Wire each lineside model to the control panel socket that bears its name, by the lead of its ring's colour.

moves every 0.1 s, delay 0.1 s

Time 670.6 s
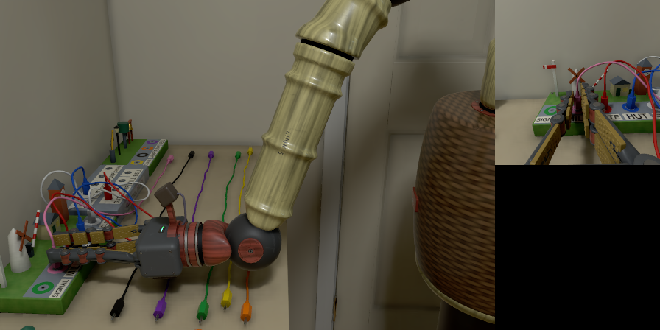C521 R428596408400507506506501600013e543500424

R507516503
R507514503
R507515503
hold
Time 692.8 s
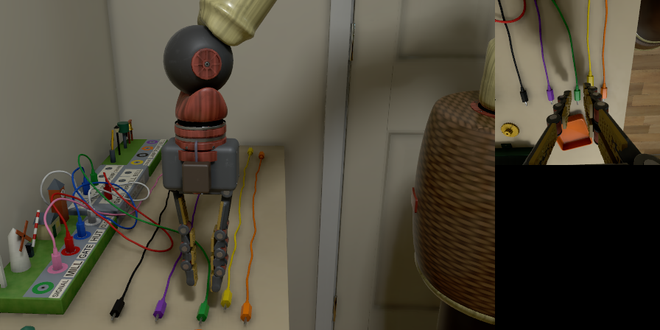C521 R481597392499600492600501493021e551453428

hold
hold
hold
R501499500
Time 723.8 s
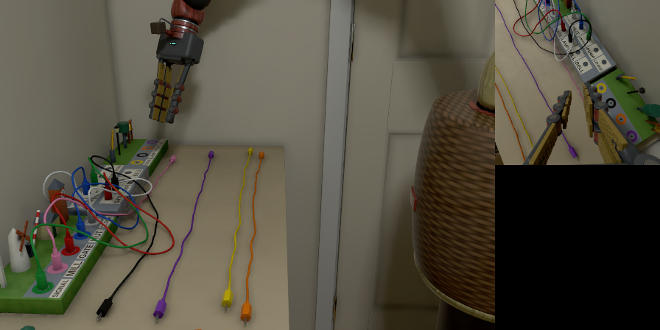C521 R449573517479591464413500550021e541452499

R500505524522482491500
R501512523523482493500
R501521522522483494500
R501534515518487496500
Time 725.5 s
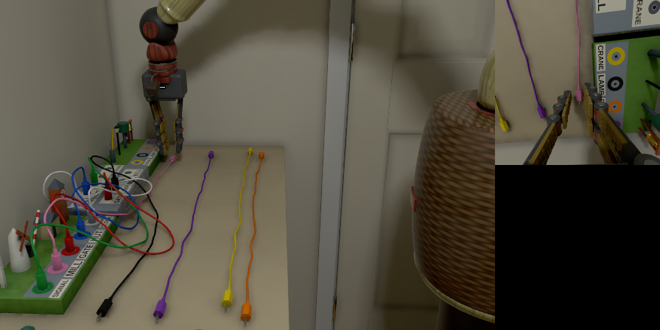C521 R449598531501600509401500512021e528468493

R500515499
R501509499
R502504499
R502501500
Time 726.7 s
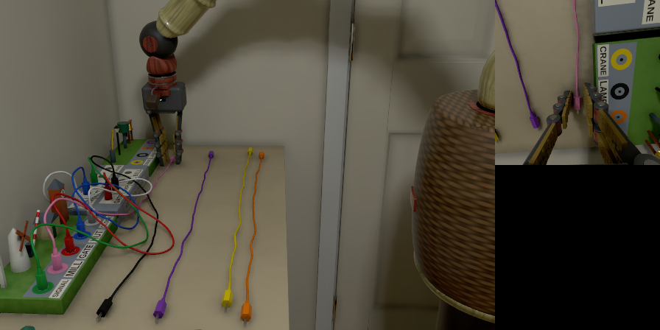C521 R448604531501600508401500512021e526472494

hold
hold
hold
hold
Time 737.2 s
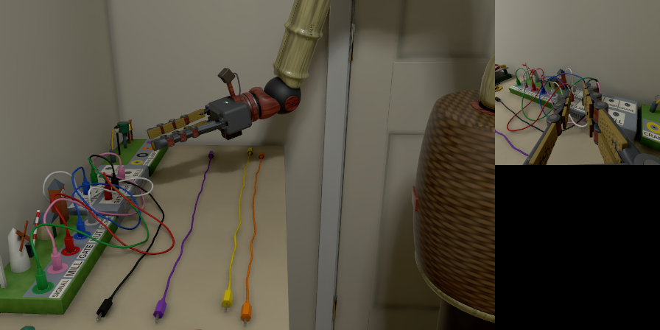C521 R453577481415522452451501587021e552468493

R509493480508463491500
R508494480509463492500
R507494480510462494500
R507496479510462495500
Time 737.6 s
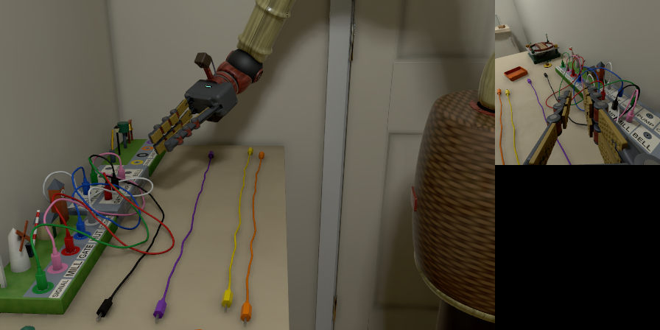C521 R456575472452538421415503553021e546465497

R506497479511463496500
R506496478512463498500
R506495477512463500500
R507496475511463502500
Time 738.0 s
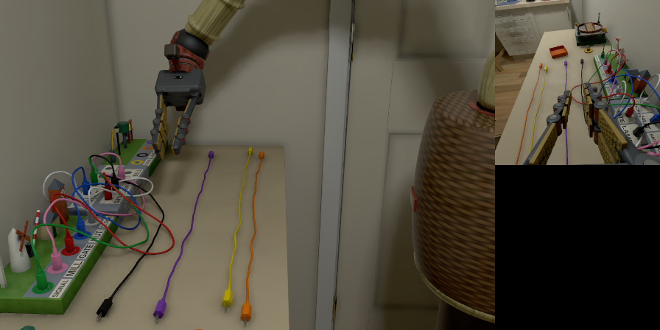C521 R459574464497552415400503505021e534469492

R507497474511464503500
R507497474510464505500
R508496474510464506500
R509496475509464507500
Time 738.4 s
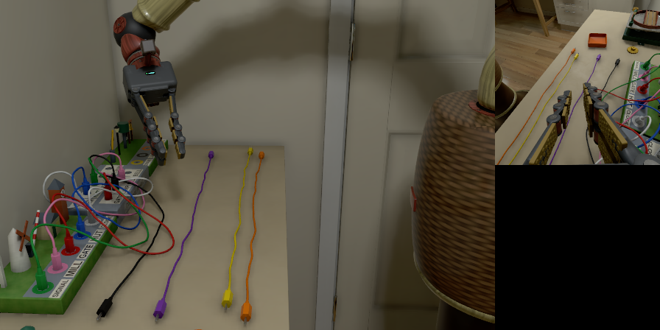C521 R461573454535565432410502456021e525472480

R510497475508464509500
R510497475507464510500
R511497474506464511500
R512497475504464511500
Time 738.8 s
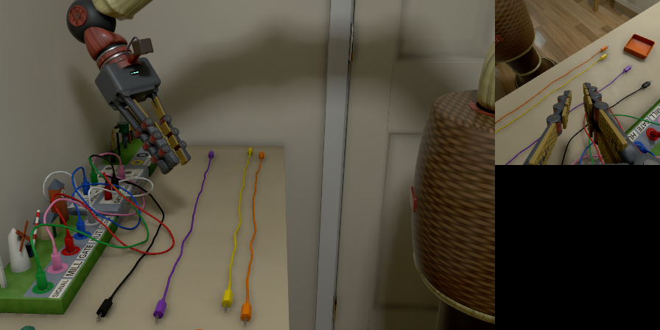C521 R465573443553577464443501418021e522470463

R512497475502464512500
R512497476501465512500
R514498476500465513500
R514498477498465513500
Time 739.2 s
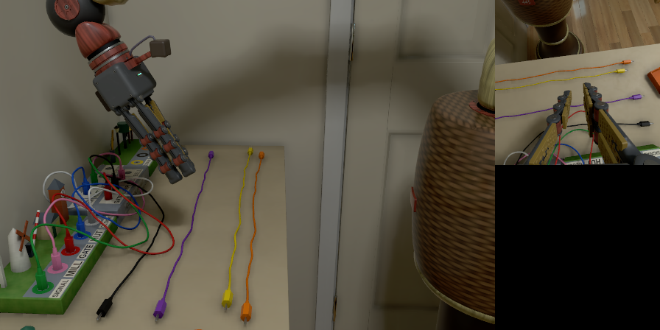C521 R469572433550587494490499401021e528462447

R514498477496465513500
R514499478495465512500
R514499479493465511500
R514500479492465511500
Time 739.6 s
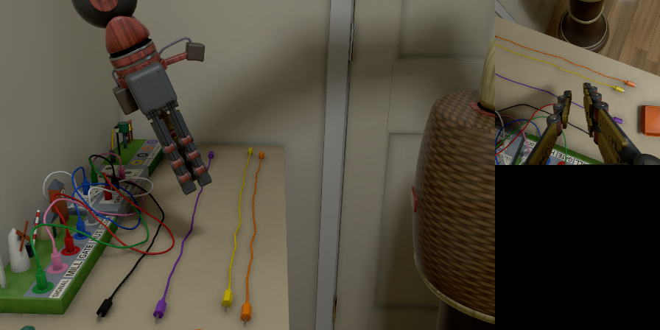C521 R474573423531594511539498408021e540452438

R514500479490466510500
R515502478489466509500
R515503477488465507500
R517508474487465506500
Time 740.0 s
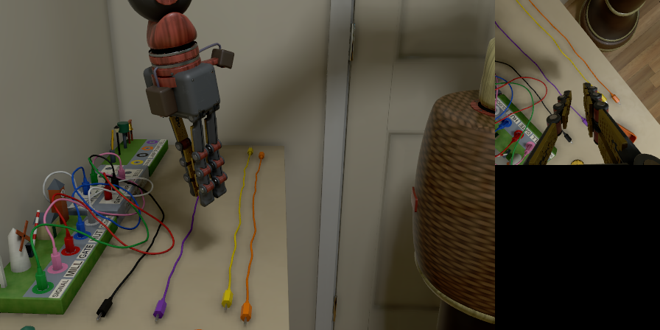C521 R480574414511599509578497438021e552443435

R518513469487466505500
R517526472488471503500
R514540479491478501500
R509545489494488500500
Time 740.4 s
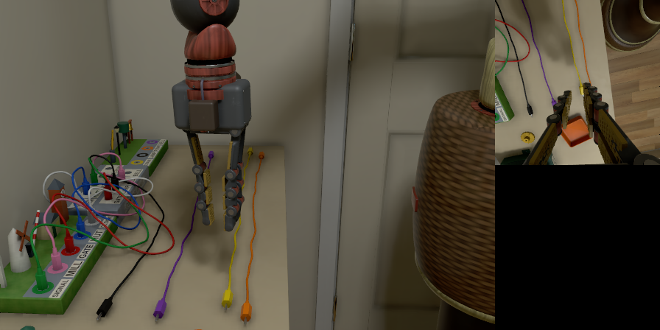C521 R486580402503600495598496481021e558442434

R505537496497495500500
R503522501
hold
R501499501
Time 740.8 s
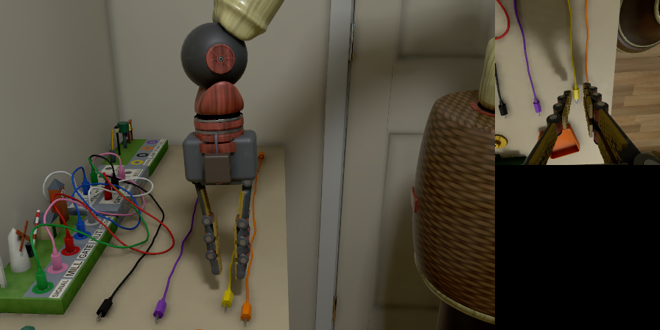C521 R489596399504600491600495493021e553450432

hold
Re507512502
R499499500500500502500
R498500500500499504500
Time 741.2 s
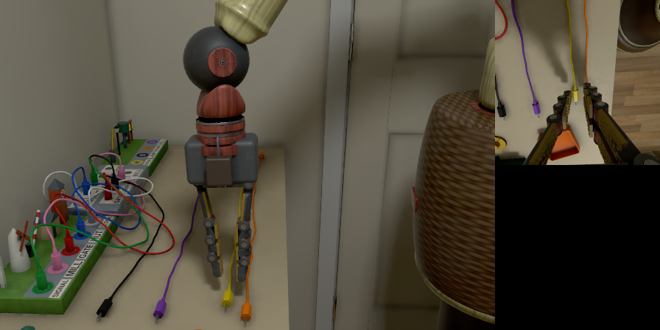C521 R489596399504600491600496492021e553451432

R499501500500499504500
R499503500500499503500
R500503500
R501504501
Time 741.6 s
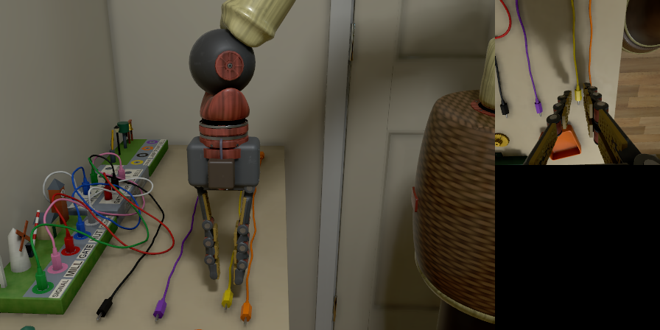C521 R488597399499600491600500494021e555451432

R501504501
R501504501
R501504501
R502504501
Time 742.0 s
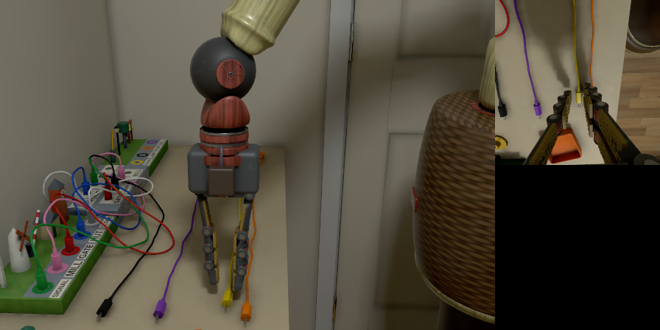C521 R487600399499600491600501494021e554453432

R502504501
R501503500500500500500
R501503500
R501504501
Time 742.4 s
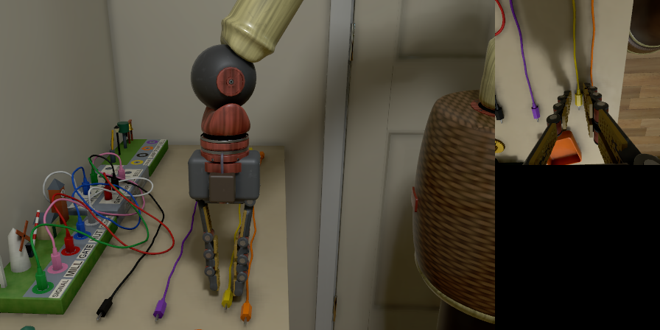C521 R488602399499600491600500494021e553454431

R501504501
R501504501
R501504501
R501504501
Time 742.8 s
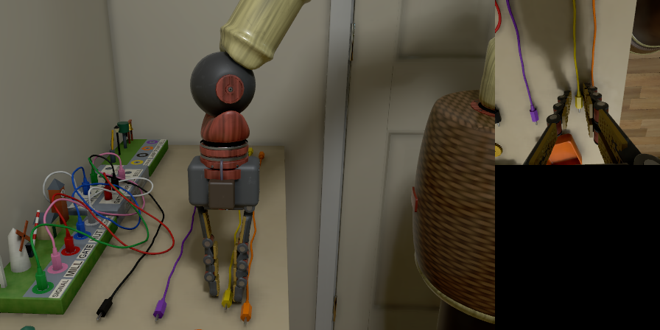C521 R487604399499600491600500494021e552456431

R501498501
hold
hold
hold
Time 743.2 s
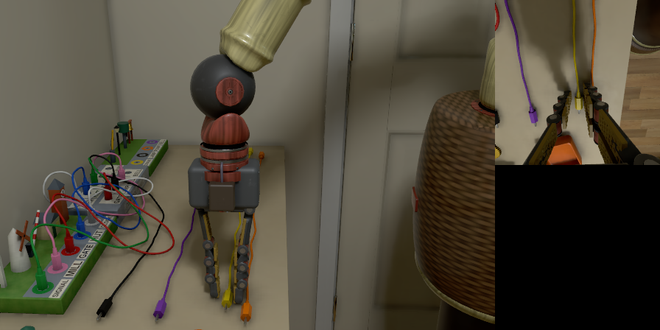C521 R488605399499600491600500494021e552456431

hold
hold
R501498500500500500479
hold
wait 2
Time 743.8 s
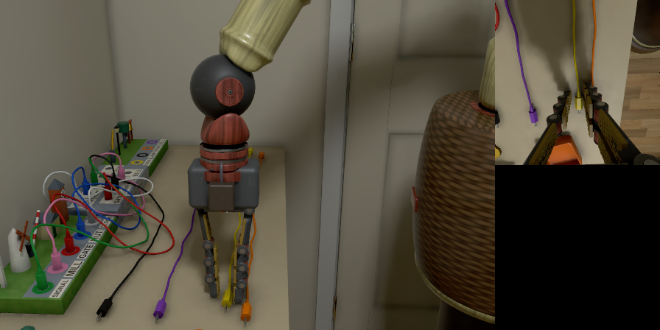C521 R488605399499600491600500494021e552456431

hold
hold
hold
hold
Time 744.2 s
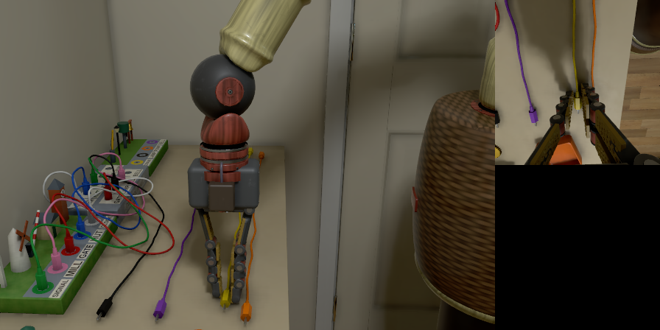C521 R488605399499600491600500494014e552456431

hold
hold
hold
R501487504
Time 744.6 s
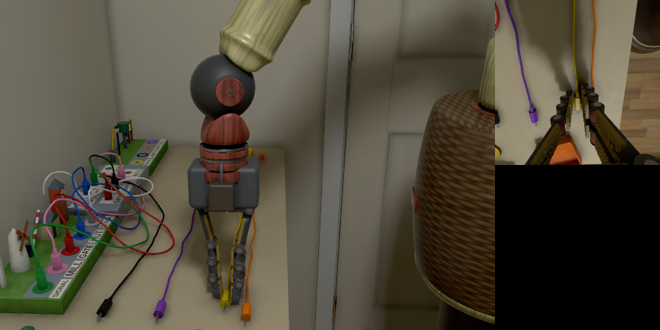C521 R488605399499600491600500494013e552456431

R501473509
R494460523502498500500
R488457540506495500500
R479460552512491500500
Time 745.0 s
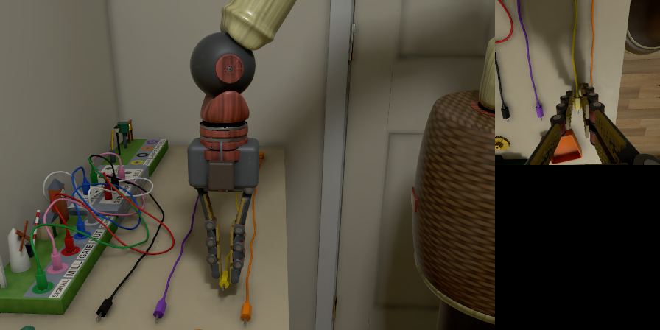C521 R487596403499600492600501495013e555450434

R475468558519487500500
R473476556523484501500
R476481552525483503500
R478484549526482506500
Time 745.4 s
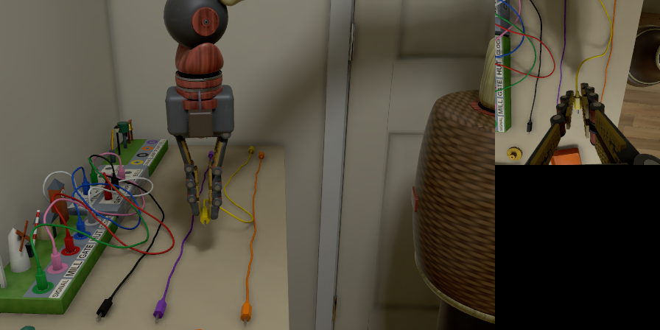C521 R477583424498599513599500512013e554445438

R478484547526482508500
R478485547525481509500
R478486547524481510500
R477487547523481511500
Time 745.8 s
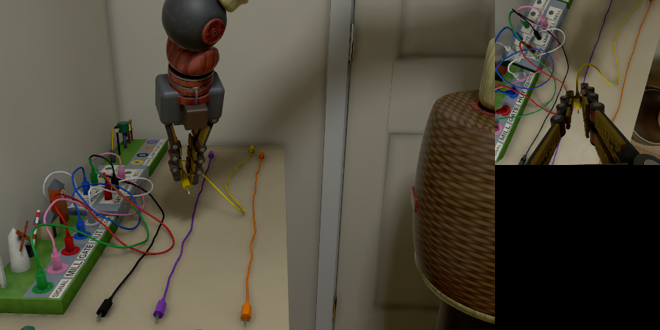C521 R468577444483589543593501536013e555446438

R476487547523482513500
R474489546522482514500
R473490546521481516500
R471490545519481517500
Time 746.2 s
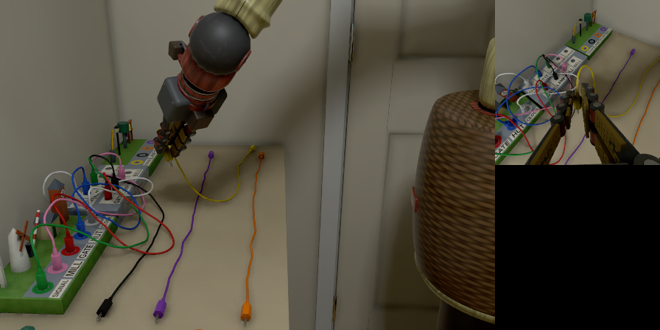C521 R458573463457567560581500558013e558450441

R471492544518481518500
R468492544516481519500
R467494544515482519500e488536528
R462500543512484518500
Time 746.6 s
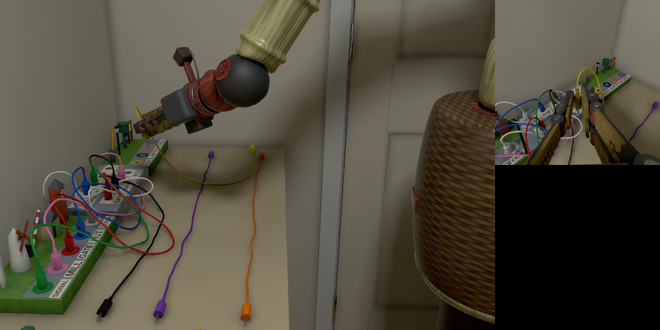C521 R445569482429538559564500577013e560462450

R455509542510485516500
R457522536507489512500
R468536524504493507500
R482541512
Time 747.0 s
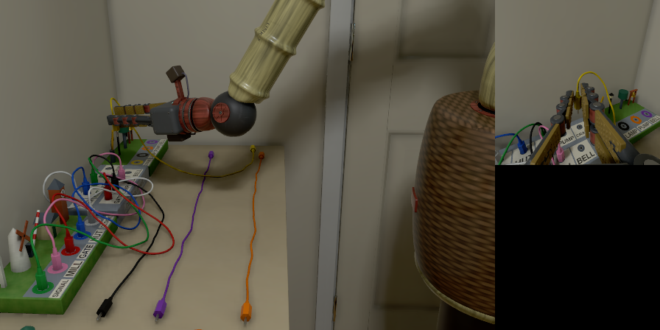C521 R427572498413513547548500588013e550479462

R493536505500498502500
R498522502
hold
hold
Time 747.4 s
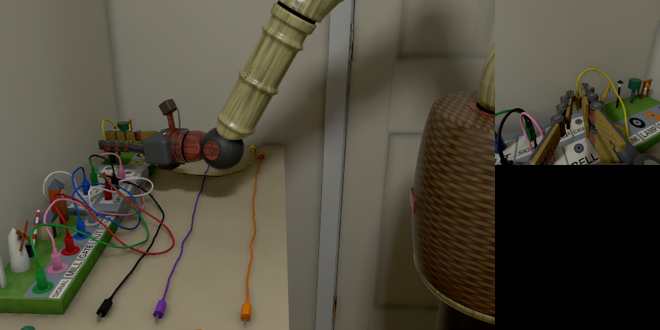C521 R422587502411510545545500589013e543494465

R501499500500500499500
hold
hold
R501499499
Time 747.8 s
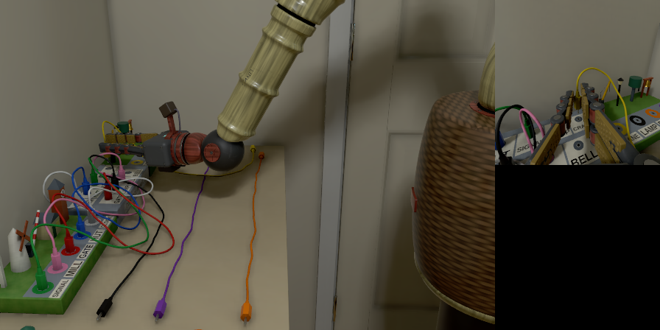C521 R422587502411510545545500589013e543494465

R501500499
R502502500
R502504501
R501504501
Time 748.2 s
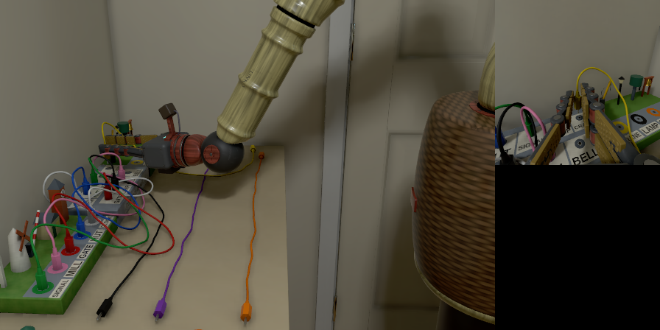C521 R422588501411510545545500589013e543495465

R501503500
R501503500
R502505500
R502505501
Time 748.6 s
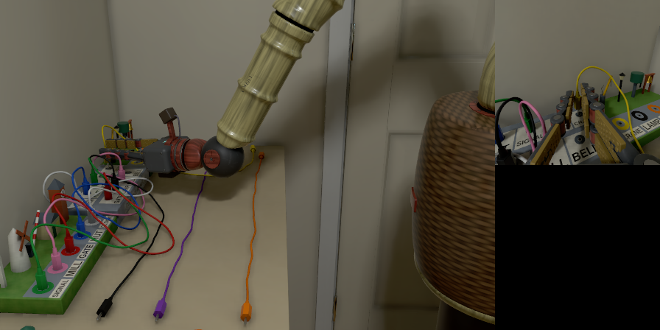C521 R422590501411510545545500589013e542497465

R502506501
R502508501
R503510500
R504512500
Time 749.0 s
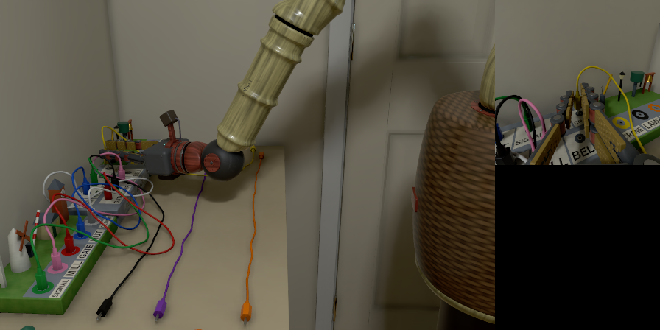C521 R421591501411509545545500589013e541498465

R505514500
R506516500
R507518499
R508519499
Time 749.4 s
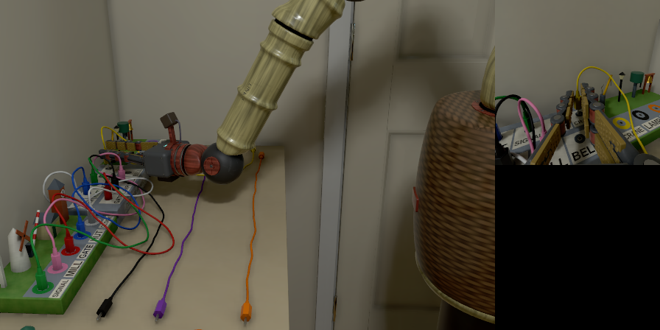C521 R421591501411507545545500589013e541500465

R500499501500500500500
hold
R500494501
hold
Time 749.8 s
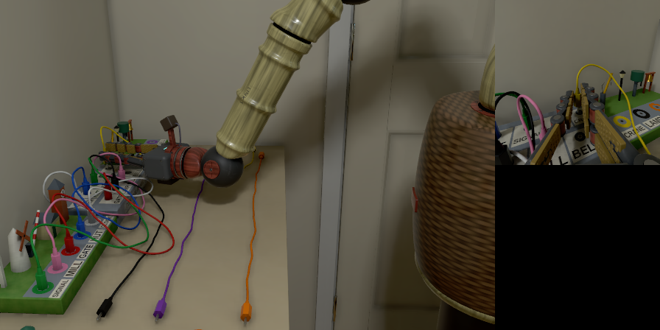C521 R421592501411506545545500589013e541501465

hold
hold
hold
R500497500
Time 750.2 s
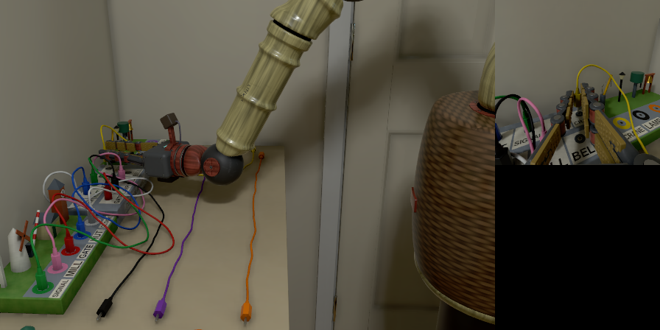C521 R421591501411506545545500589012e541500465

R501495499
R501494499499500498500
R501496501498499497500
R500497502498499497500
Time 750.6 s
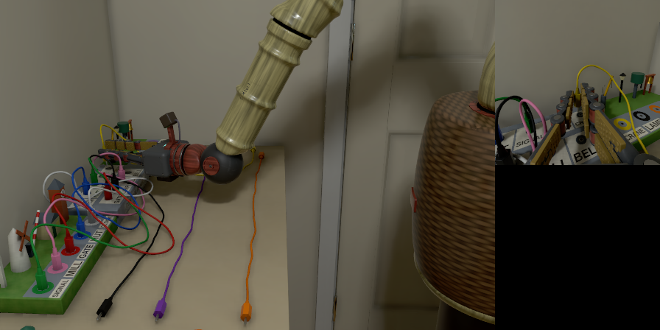C521 R421590501411507545545500589012e541498464

hold
hold
R501498500
hold
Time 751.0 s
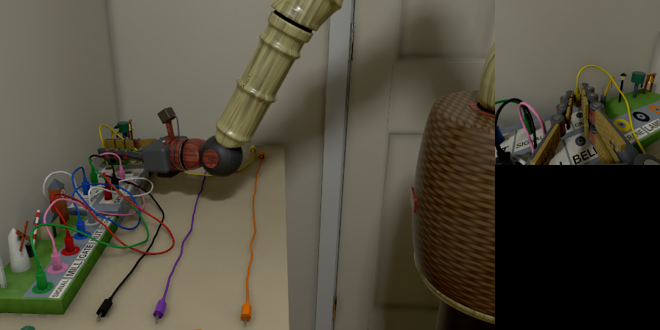C521 R421590501411511544545500590012e542496465

R502498502
R504499503
R503501503
R502502501
R501503501
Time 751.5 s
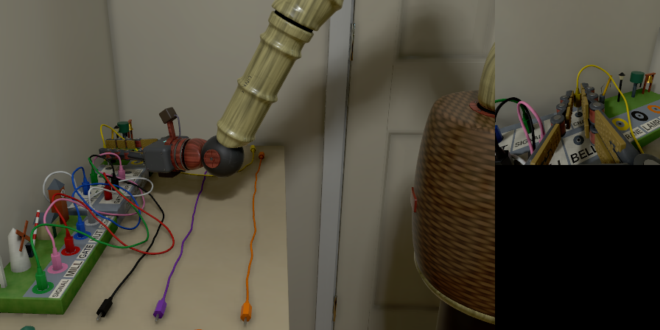C521 R421590502411510544544500590012e542496465

R501503500
R501503501
R502503500
R502504501
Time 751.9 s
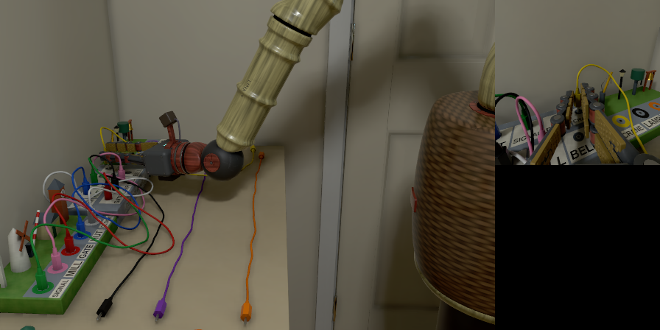C521 R421592502411510544545500590012e541498465

R502505500
R501498500500500500500
R501494500500500500500
R501494500
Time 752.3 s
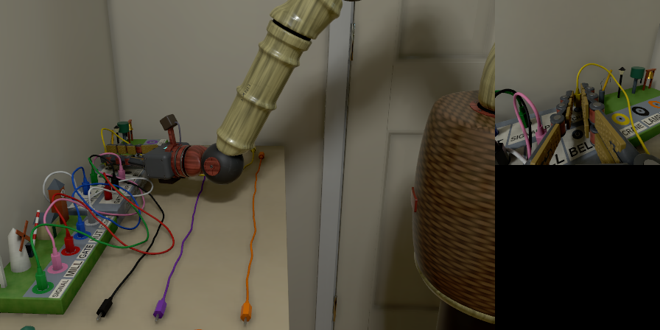C521 R421593502411510545545500589012e541499465

hold
hold
hold
hold
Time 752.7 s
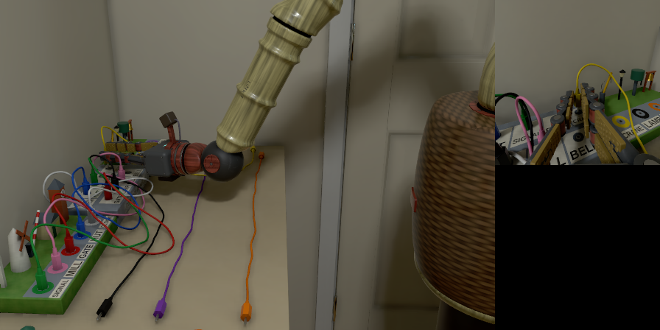C521 R421592502411510544545500589012e541498465

R502499501
hold
R502499501
R502500501
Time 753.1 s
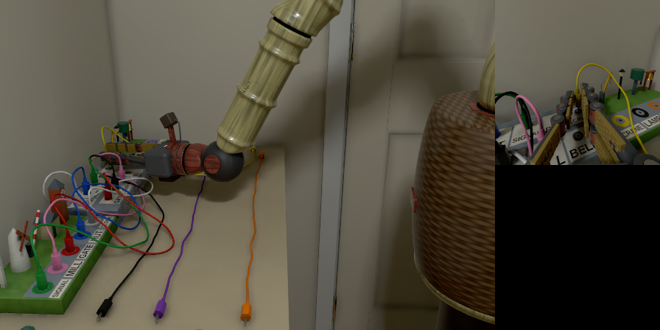C521 R421592502411510544545500589012e541498465

R502502501
R502503501
R502503501
R502504501
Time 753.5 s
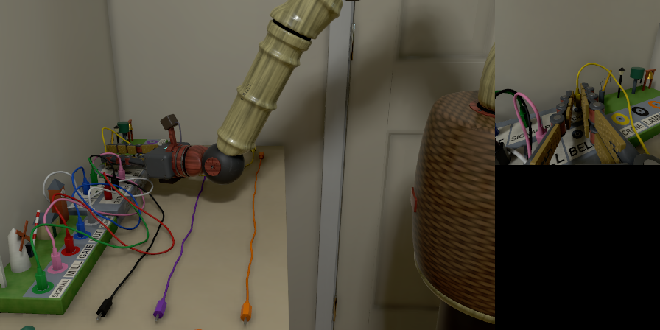C521 R421593502411509544545500589012e541499465

hold
R502503500
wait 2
R501498501500500500500
hold
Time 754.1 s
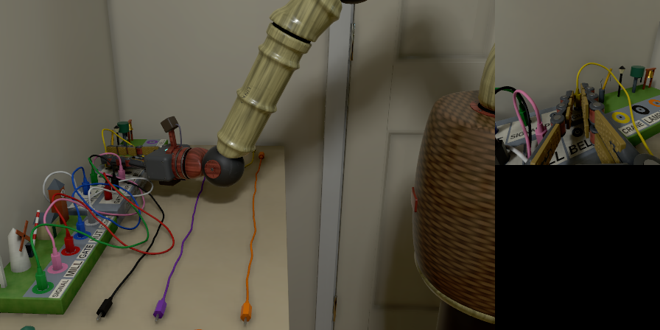C521 R421594502411509545545500589012e541501465

hold
hold
R501498501500500500511
hold
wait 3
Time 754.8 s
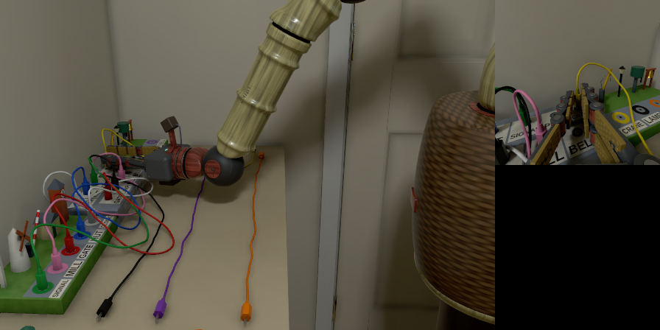C521 R421594502411509544545500589012e541500465

hold
R501498500
hold
hold
hold
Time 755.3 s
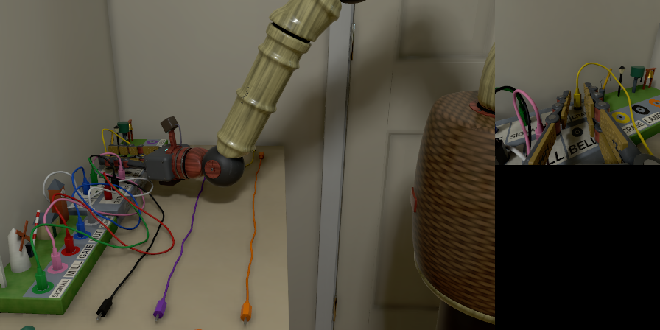C521 R421594502411509545545500589024e541500465

R501496501499500499500
R501494502498500497500
hold
hold
hold
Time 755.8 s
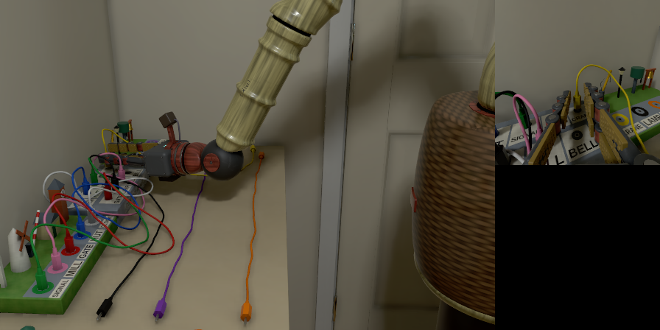C521 R421593502411512544545500589024e541498465

hold
R501498500500500500476
hold
hold
hold
